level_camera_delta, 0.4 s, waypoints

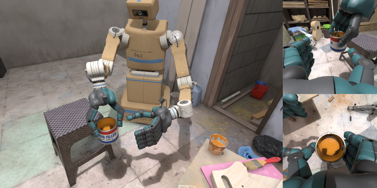R -155 509 540, 16 91 -39, -92 0 -39, 87, tips 0 -57 180, 43 56 184, 14 56 184, -14 56 184, -43 56 184. L -20 515 532, -93 18 -33, -34 0 94, 128, tips 0 79 180, 43 -75 184, 14 -75 184, -14 -75 184, -43 -75 184. Camera 697, 1 53 85, 100 -1 0

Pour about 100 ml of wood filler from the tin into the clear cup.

R572500481498503500485t500512499i500494500m500494500r500492500l500494500 L471505489500500500501t500500501i500500499m500500499r500500499l500500499
